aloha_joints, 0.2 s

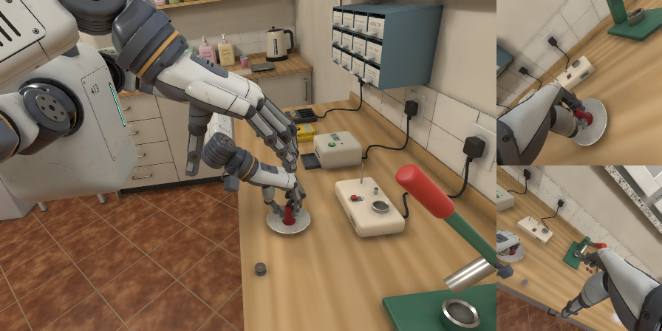R joints 23 101 6 121 -85 78 -147, 375 -315 314, 0 0 -100, 100 0 0, 96, tips 15 -12 123, 21 106 124, 4 106 125, -13 107 122, -28 104 102. L joints 66 4 -96 91 20 -86 95, 460 -87 37, 17 0 -99, -99 0 -17, 14, tips 14 -31 124, 21 -60 126, 4 -62 125, -12 -55 122, -28 -56 109. Torso joints 640. Camera 389 -642 493, -1 87 -50, 99 -6 -12
[1.161, 0.069, -1.678, 1.595, 0.340, -1.498, 1.657, 0.15, 0.014, -0.031, 0.124, 0.021, -0.060, 0.126, 0.004, -0.062, 0.125, -0.012, -0.055, 0.122, -0.028, -0.056, 0.109, 0.393, 1.758, 0.112, 2.113, -1.487, 1.355, -2.574, 1.00, 0.015, -0.012, 0.123, 0.021, 0.106, 0.124, 0.004, 0.106, 0.125, -0.013, 0.107, 0.122, -0.028, 0.104, 0.102, 0.640]

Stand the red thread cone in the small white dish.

[1.159, 0.066, -1.672, 1.591, 0.348, -1.503, 1.659, 0.01, 0.015, -0.037, 0.123, 0.021, -0.056, 0.125, 0.004, -0.059, 0.124, -0.012, -0.055, 0.122, -0.028, -0.057, 0.109, 0.397, 1.747, 0.101, 2.124, -1.500, 1.352, -2.569, 0.94, 0.015, -0.004, 0.124, 0.021, 0.097, 0.125, 0.004, 0.097, 0.125, -0.013, 0.098, 0.122, -0.028, 0.098, 0.106, 0.639]
